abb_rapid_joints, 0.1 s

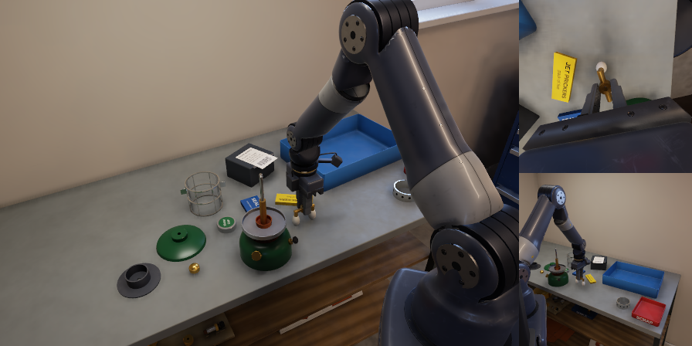R joints 43 50 89 0 41 -87, 390 -314 55, -1 0 -100, -69 73 0, 21. Torso joints 543. Base. Camera 232 449 710, 28 -77 -57, -95 -31 -6
MoveAbsJ [43.5,50.3,89.4,-0.3,40.6,-86.7], vmax, fine, tool0;
g_MoveTo 21.3;
Set_torso [543.5];
Set_base [0.0,0.0,0.0];

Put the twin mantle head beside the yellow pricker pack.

MoveAbsJ [43.5,50.4,89.2,-0.3,40.6,-86.7], vmax, fine, tool0;
g_MoveTo 36.3;
Set_base [0.1,0.1,0.0];
